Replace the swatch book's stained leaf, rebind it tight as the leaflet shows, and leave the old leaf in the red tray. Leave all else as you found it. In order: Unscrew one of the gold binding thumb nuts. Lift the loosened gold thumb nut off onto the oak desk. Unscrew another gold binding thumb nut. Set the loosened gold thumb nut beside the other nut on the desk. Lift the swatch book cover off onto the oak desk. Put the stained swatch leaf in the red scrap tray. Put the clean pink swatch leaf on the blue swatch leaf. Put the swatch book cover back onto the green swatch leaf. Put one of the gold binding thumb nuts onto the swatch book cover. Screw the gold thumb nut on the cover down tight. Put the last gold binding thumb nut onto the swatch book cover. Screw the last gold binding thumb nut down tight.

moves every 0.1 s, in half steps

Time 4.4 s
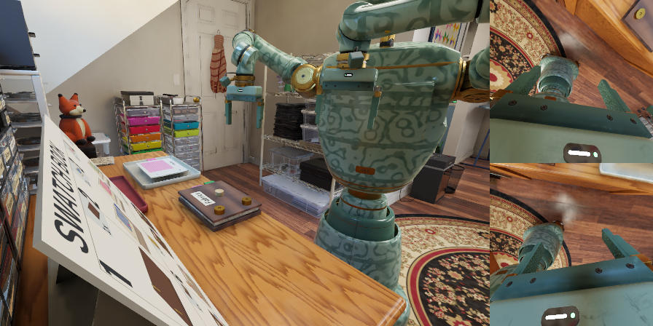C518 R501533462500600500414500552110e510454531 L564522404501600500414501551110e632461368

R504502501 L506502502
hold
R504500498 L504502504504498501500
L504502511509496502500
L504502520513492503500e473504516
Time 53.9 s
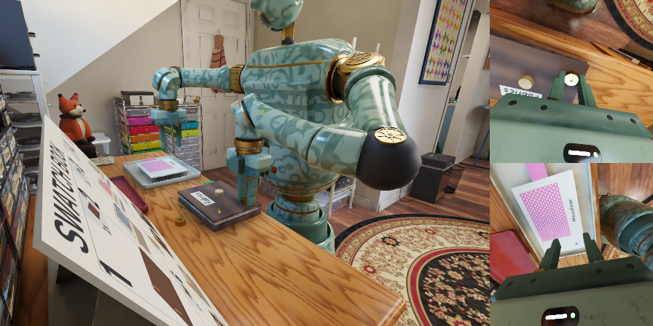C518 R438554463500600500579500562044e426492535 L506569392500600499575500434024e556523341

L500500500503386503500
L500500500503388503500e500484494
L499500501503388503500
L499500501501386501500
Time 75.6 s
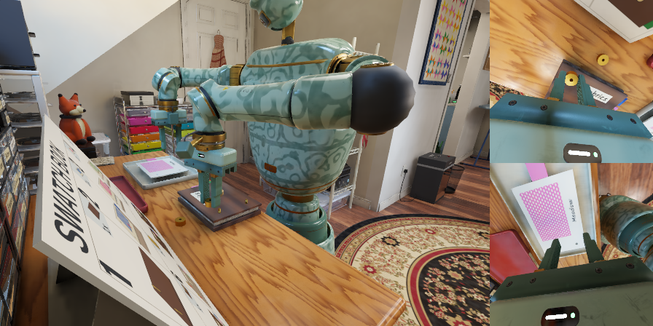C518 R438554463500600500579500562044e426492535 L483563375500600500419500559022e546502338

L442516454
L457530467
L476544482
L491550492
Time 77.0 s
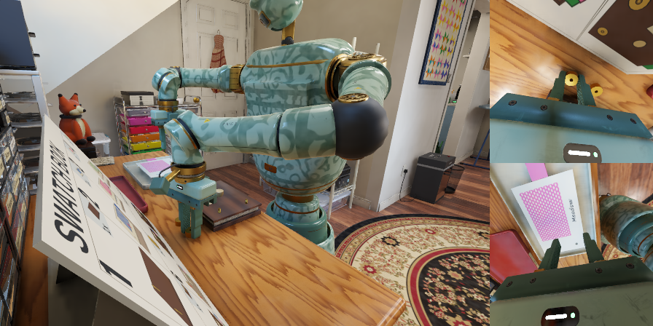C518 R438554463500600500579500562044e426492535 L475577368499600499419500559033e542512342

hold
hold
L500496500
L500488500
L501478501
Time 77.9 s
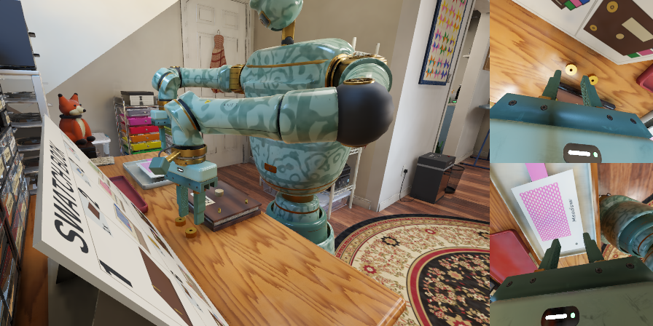C518 R438554463500600500579500562044e426492535 L476567370499600499421500561038e542506340

L519460548500520500500
L524474564501528499500
L527486575500532497500
L531492583499534499500
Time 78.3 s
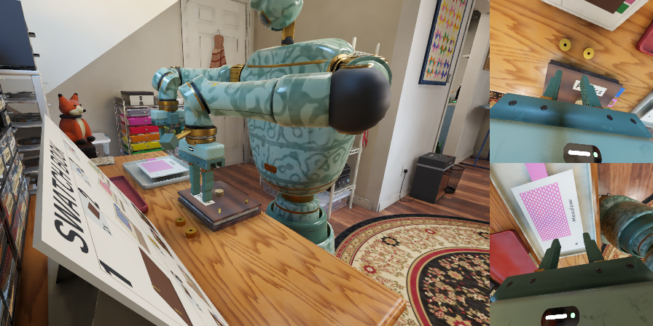C518 R438554463500600500579500562044e426492535 L480561382499600499433500575035e540502341

L532498582500534500500e474508514
L529500576501532499500e473510516
L524506561501526499500e475510516
L517510547501518499500e481510515
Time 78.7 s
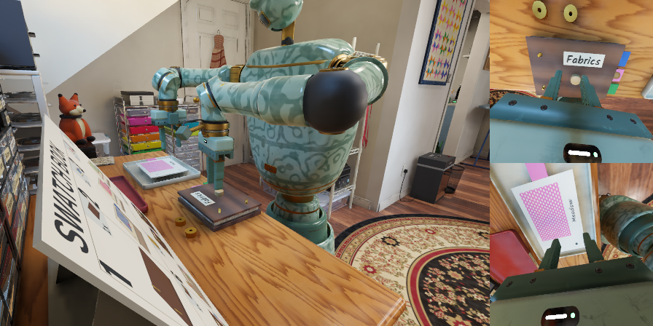C518 R438554463500600500579500562044e426492535 L486561398499600499452500588035e534503344

L512512529501512499500
L507510514
L503508505
hold
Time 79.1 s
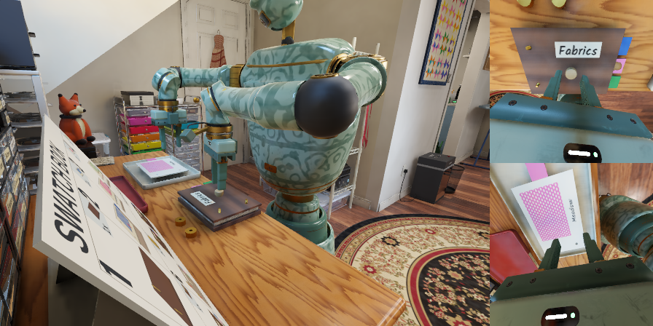C518 R438554463500600500579500562044e426492535 L487563402500600500457500590035e532505346

hold
hold
L500504500
L500512500
L503520500
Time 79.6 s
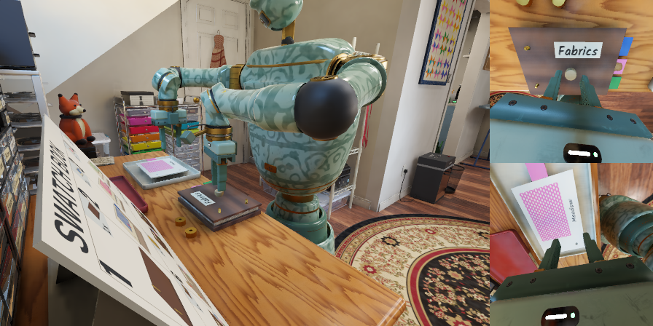C518 R438554463500600500579500562044e426492535 L487565402500600500457500590035e532506346

L503524500
L501520501
L500514500
hold
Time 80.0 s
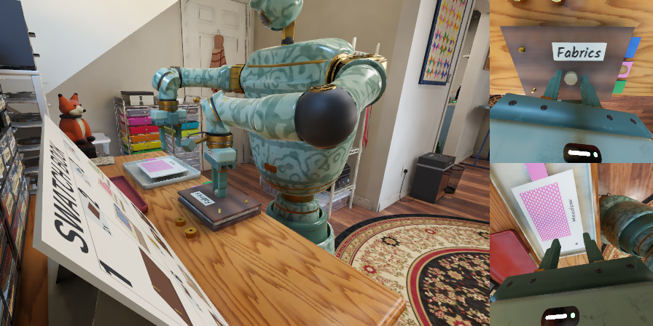C518 R438554463500600500579500562044e426492535 L487569402500600500457500590035e533509346

hold
hold
L500500500500500500465
hold
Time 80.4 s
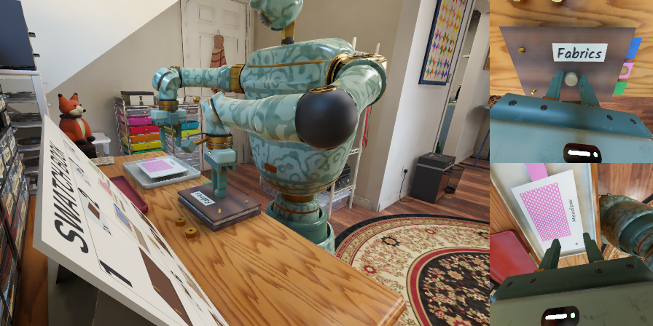C518 R438554463500600500579500562044e426492535 L487569402500600500457500590031e533510346

hold
L501498501
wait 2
L500494500
L500488500
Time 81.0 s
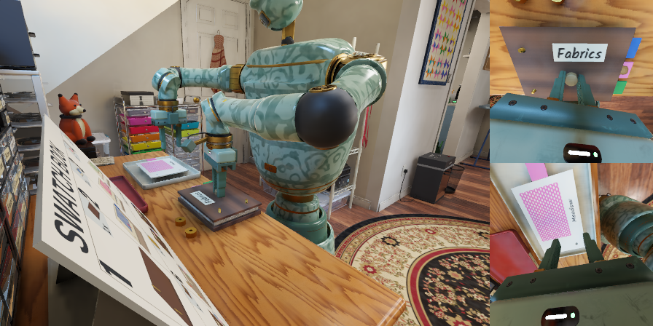C518 R438554463500600500579500562044e426492535 L487569402500600500457500590023e533509346

L501480501
L501474501
L500470500
L503470497
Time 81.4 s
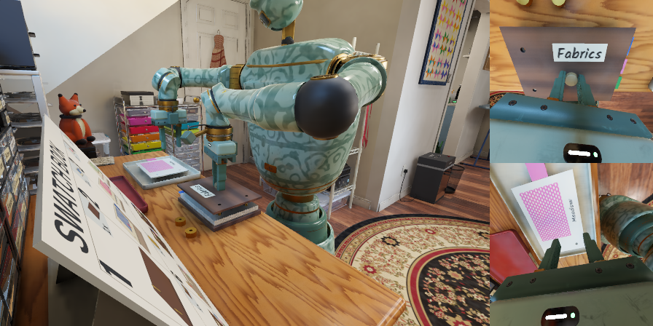C518 R438554463500600500579500562044e426492535 L487564402500600500457500590023e533506346

L513472485
L526478467e537492476
L543488445
L556496427
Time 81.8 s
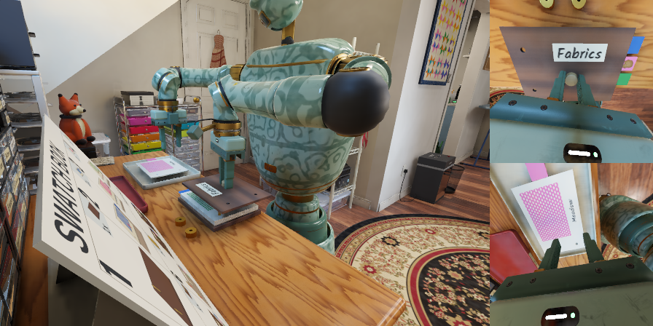C518 R438554463501600500579500562044e426492535 L494560393500600500457500590023e541503341

L562498418
L564498415
L566500414499500499500
L567500412
